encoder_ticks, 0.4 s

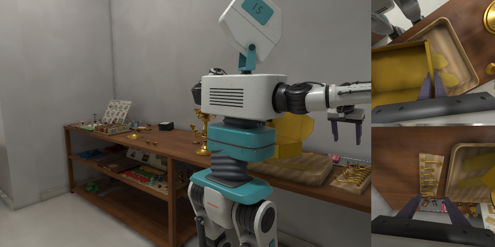R joints 116 75 -114 133 70 -71 61, 453 -298 215, 50 0 -87, 0 100 0, 76. L joints 111 30 -120 110 100 -66 57, 425 122 141, 4 -1 -100, 27 96 0, 9. Torso joints 397. Base. Camera -818 -600 483, 66 73 -17, 74 -67 0
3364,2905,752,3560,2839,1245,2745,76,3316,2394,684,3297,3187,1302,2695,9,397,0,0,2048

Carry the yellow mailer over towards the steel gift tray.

3364,2907,752,3561,2837,1246,2746,76,3316,2394,685,3297,3190,1300,2695,0,397,0,0,2202
